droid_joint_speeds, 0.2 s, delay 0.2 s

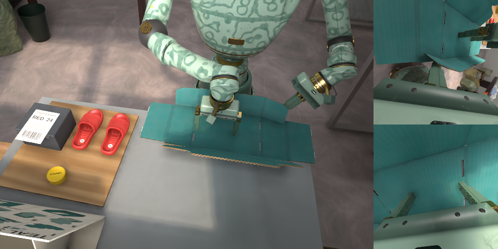R joints 62 11 -69 77 90 -114 98, 497 -38 815, 0 0 -100, -2 -100 0, 110. L joints 8 29 -7 119 94 -102 50, 403 177 852, 21 -62 -76, -19 -79 59, 0. Torso joints 319. Base. Camera 1115 -77 1557, -64 -6 -77, -14 99 4

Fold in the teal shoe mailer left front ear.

[0.00, 0.00, 0.00, 0.00, 0.00, 0.00, 0.00, 0.00, 0.50, -0.28, -0.50, -0.30, -0.10, -0.20, 0.57, 1.00, 0.001, 0.000, 0.000, 0.00]
